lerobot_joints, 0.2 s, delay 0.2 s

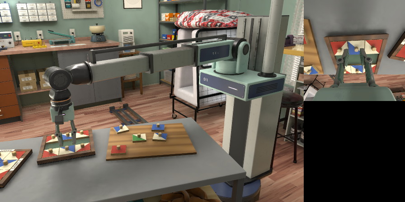R joints -9 90 226 226 0 -89 -69, 952 139 59, 0 0 -100, 98 -21 0, 31. Torso joints 582. Base. Camera 1031 948 475, -44 -83 -34, -88 47 -3
{"j1.pos": -8.7, "j2.pos": 89.6, "j3.pos": 226.2, "j4.pos": 226.1, "j5.pos": 0.1, "j6.pos": -89.5, "j7.pos": -69.4, "grip.pos": 32, "t1.pos": 582.2, "forward.pos": 0.0, "left.pos": 0.0, "turn_left.pos": 0.0}

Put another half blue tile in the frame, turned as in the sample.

{"j1.pos": -10.8, "j2.pos": 90.4, "j3.pos": 188.2, "j4.pos": 188.2, "j5.pos": 0.1, "j6.pos": -90.3, "j7.pos": -61.3, "grip.pos": 32, "t1.pos": 582.2, "forward.pos": 0.0, "left.pos": 0.2, "turn_left.pos": 0.0}
